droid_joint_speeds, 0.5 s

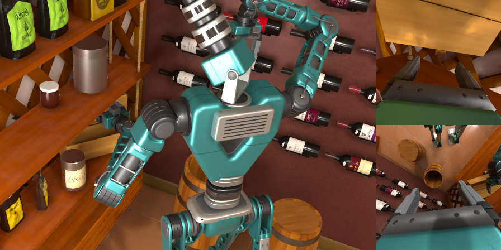R joints 130 42 -81 114 -46 108 -98, 282 -144 1261, 0 0 -100, 0 100 0, 94. L joints 3 27 -26 108 125 47 -101, 541 272 956, 96 28 -2, -28 96 0, 88. Torso joints 242. Camera -989 644 1962, 74 -36 -56, -37 -92 11

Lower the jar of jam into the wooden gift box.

[0.00, 0.00, 0.00, 0.00, 0.00, 0.00, 0.00, 0.00, -0.15, -0.64, -0.24, 0.24, -0.57, 0.92, -0.35, 0.06, 0.000]
